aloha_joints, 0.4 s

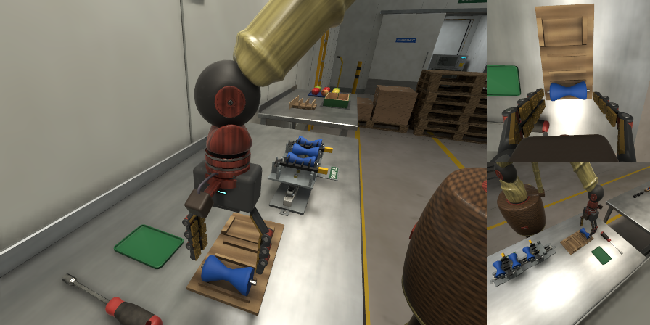R joints -55 26 30 81 0 42 117, 391 509 80, 0 0 -100, -88 -47 0, 104. Torso joints 276. Base. Camera 156 702 411, 65 -62 -44, -68 -74 3
[-0.955, 0.460, 0.523, 1.416, -0.005, 0.740, 2.042, 0.79, 0.276, 0.000, 0.000, 0.000]

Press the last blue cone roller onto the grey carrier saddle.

[-0.956, 0.477, 0.536, 1.412, -0.010, 0.706, 2.047, 0.79, 0.276, 0.000, 0.000, 0.000]
